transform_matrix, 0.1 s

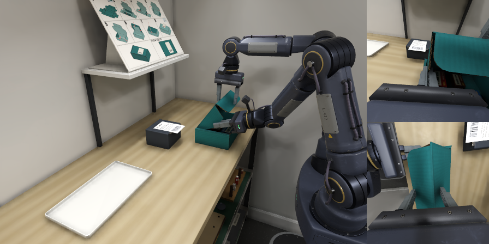R 510 -101 177, 4 0 -100, 100 0 4, 62. L 516 1 100, 95 3 -32, 4 -100 3, 2. Base. Camera 233 865 528, 41 -81 -42, -89 -45 -1
right matrix: 0.000 0.999 0.036 0.510 1.000 0.000 -0.001 -0.101 -0.001 0.036 -0.999 0.177; gripper: 0.062
left matrix: 0.323 0.043 0.946 0.516 0.041 -0.999 0.031 0.001 0.946 0.029 -0.324 0.100; gripper: 0.002
base: 0.000 0.000 0.000

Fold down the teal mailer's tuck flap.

right matrix: -0.008 1.000 -0.017 0.503 1.000 0.008 -0.004 -0.101 -0.004 -0.017 -1.000 0.187
left matrix: 0.322 0.040 0.946 0.516 0.042 -0.999 0.028 0.001 0.946 0.030 -0.324 0.100; gripper: 0.022
